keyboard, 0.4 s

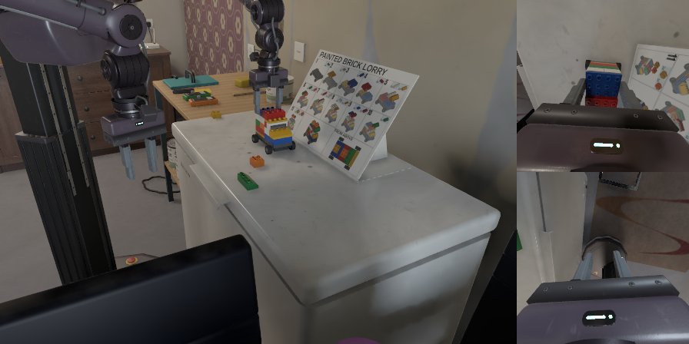R -241 353 689, 0 100 0, -75 0 -67, 38. L 31 363 1130, 0 100 0, 91 0 43, 63. Base. Camera 475, 0 46 89, 100 0 0

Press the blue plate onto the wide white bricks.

L> a1 f6 x11
